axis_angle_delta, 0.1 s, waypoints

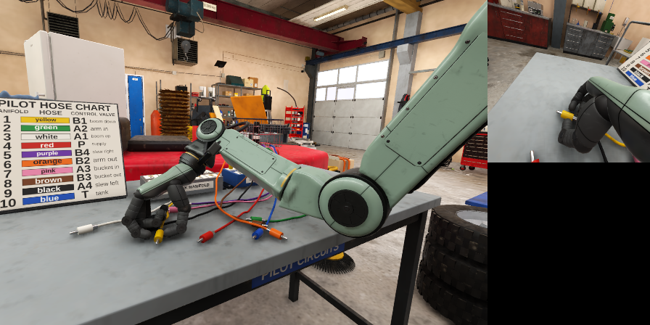R 584 238 851, -32 19 -93, 50 87 1, 11, tips 22 35 129, 24 78 130, 8 53 89, -14 48 79. Camera 133 435 1100, 71 -68 -18, -69 -73 4

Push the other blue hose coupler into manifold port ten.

position: -0.2 0.0 -0.4; rotation: 0.10 0.98 -0.16 1.2; gripper: 1.1; thumb: 0.0 0.0 0.0; index: 0.0 0.2 0.0; middle: 0.0 0.0 0.0; ring: 0.0 0.0 0.1
